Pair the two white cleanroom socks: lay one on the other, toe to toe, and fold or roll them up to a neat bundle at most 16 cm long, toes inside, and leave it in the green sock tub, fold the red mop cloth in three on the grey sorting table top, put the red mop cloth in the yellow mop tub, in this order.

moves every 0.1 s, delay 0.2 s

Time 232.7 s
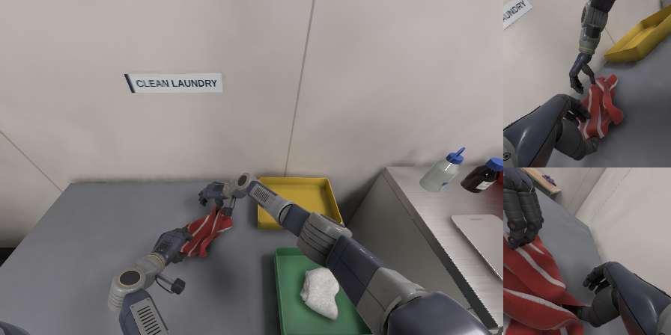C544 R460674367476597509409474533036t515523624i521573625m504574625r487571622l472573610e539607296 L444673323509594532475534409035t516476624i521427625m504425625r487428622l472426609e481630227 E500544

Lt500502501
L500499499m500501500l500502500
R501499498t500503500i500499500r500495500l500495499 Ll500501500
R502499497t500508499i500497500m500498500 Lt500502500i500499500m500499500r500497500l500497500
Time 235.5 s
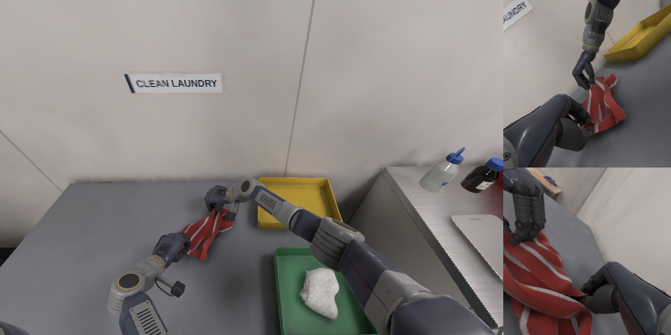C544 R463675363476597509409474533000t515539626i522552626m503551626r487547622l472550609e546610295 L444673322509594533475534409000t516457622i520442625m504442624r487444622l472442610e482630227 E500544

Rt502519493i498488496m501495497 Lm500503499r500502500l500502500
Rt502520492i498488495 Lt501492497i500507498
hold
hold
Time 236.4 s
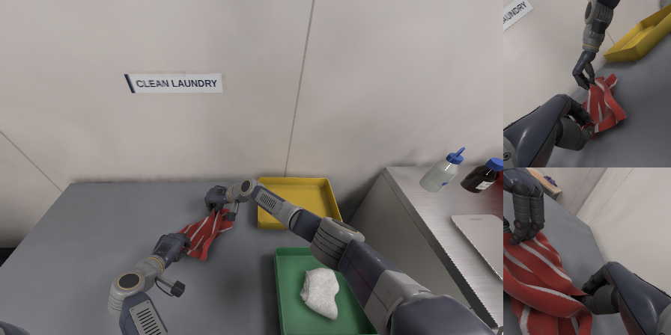C544 R463675363476597509409474533000t514541625i521552626m504551626r487547622l473549609e546610295 L444673322509594533475534409000t516457622i521442625m504443624r487446622l472444610e482630227 E500544

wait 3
R501498499 L500498499
R501497499 L500497499
R501495498 L501495499
R500492498 L501493499
R500489498 L501489500
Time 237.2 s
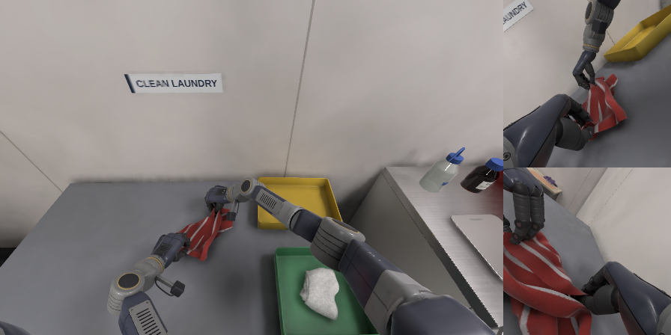C544 R463674363476597509409474533000t514540625i521551626m504551626r487547622l473549609e547610295 L444673322509594533475534409000t516457622i521442625m504443624r487446622l472444610e482630227 E500544

R500486498 L500486500
R500483497 L500484500
R500482496 L501484501e499501502
R500486497 L501487501e499501503
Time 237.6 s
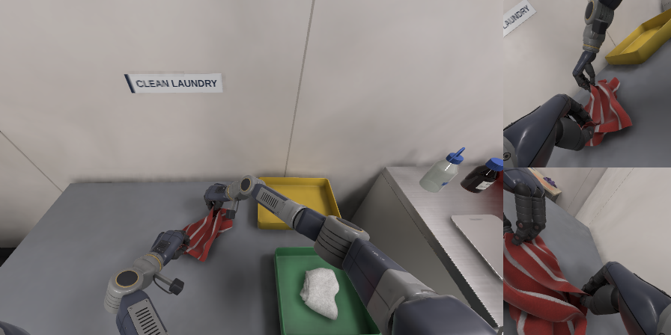C544 R463670363476597509409474533000t514540625i521551626m504551626r487547622l473549609e549610296 L444668323509594533475534409000t516457622i521442625m504443624r487446622l472444610e482630227 E500544

R501491498 L501491500
hold
R500498499 L500498499
hold
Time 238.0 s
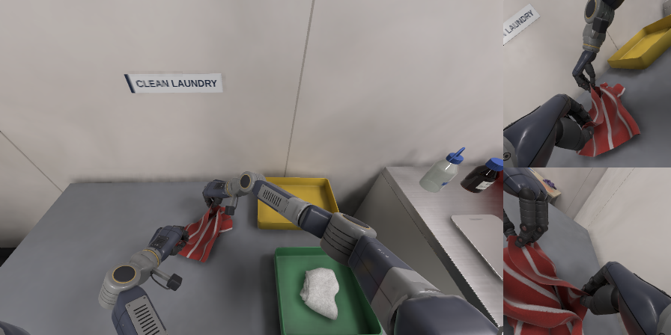C544 R463664362476597509409474534000t514540625i521551626m504551626r487547622l473549609e553608297 L444663323509594533475534409000t516457622i521442625m504443624r487446622l472444610e482630227 E500544

hold
hold
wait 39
R502494499 L500495501
R504487500500501501500 L499488502500501500500
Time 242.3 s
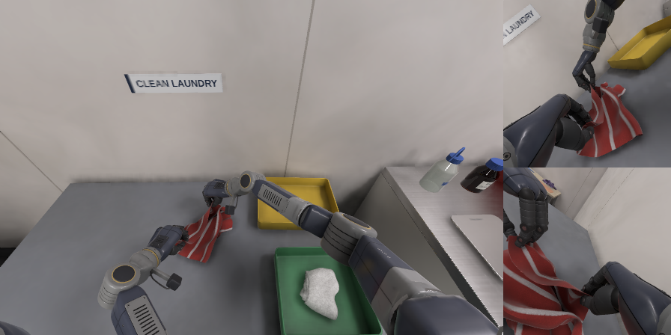C544 R463664362476597509409474533000t513540625i521551626m504551626r487547622l473549609e553608297 L444663323509594533475534409000t516457622i521442625m504443624r487446622l472444610e482630227 E500544

R506476502501503501500 L498479505501502500500
R507468503501504501500e517490506 L498471508501503499500
R509463503501504502500e519487507 L498466510501504499500
R511462503501505502500 L497464512502505499500
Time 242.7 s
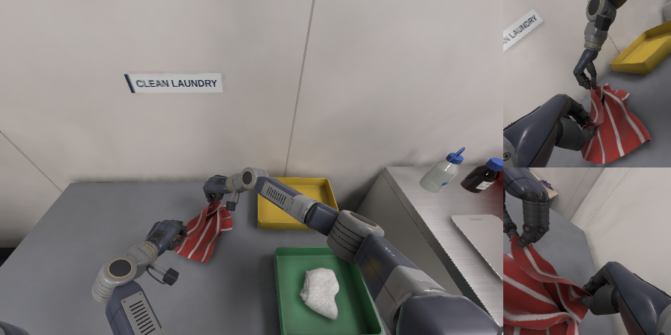C544 R465655363475596511411473537000t513540625i521551626m504551626r487547622l473549609e558606298 L444654326510594534473535410000t516457622i521442625m504443624r487446622l472444610e475633229 E500544

R513460504502506502500 L497462516502506499500
R515459505502507503500 L496460519503506499500
R516459505502508503500 L496460521503507499500
R517459505502509503500e520486502 L497460522503507498500
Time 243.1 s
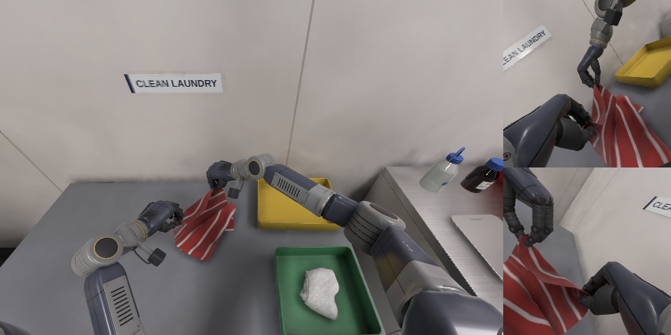C544 R469640365473595516415469542000t513540625i521551626m504551626r487547622l473549609e565602299 L443640332514593534467537413000t516457622i521442625m504443624r487446622l472444610e458639232 E500544

R517459505502509503500e518485502 L497459522502507498500
R516459505502508504500e515488501 L497458523503507498500
R515459504502508504500e513489501 L498459524503507499500
R515460503502508503500e511488502 L500460524503507499500
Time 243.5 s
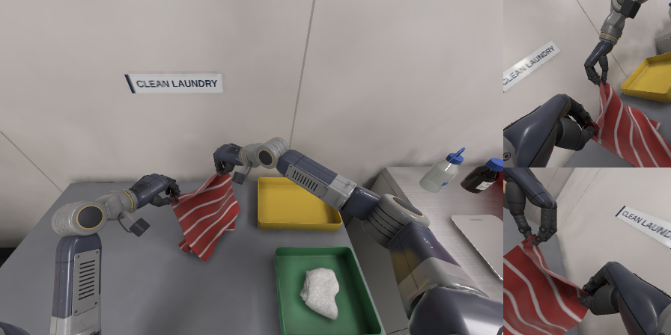C544 R477623368471593522423464552000t513540625i521551626m504551626r487547622l473549609e574597300 L442623342519592535459540418000t516457622i521442625m504443624r487446622l472444610e423636241 E500544

R513461502502508503500e509488502 L501460523503507498500
R512461501502508503500e507488502 L501460523503506498500
R512461501503508503500e506487502 L501461524503506499500
R512461501503508503500 L501461524503507499500
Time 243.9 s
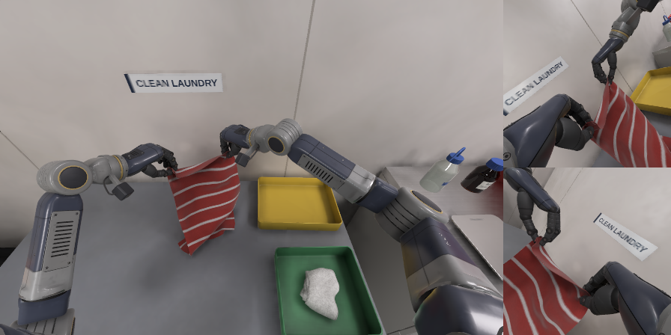C545 R482605370470591529432458560000t513540625i521551626m504551626r487547622l473549609e580592300 L442605353525590536451544425000t516457622i521442625m504443624r487446622l472444610e404623257 E500544

R511463501502507503500 L501463522503506499500
R509465501501506502500 L501464519503505499500
R507467500501505502500 L502467514502504499500e493473523
R505469499501504501500 L502469510502503499500e494475519
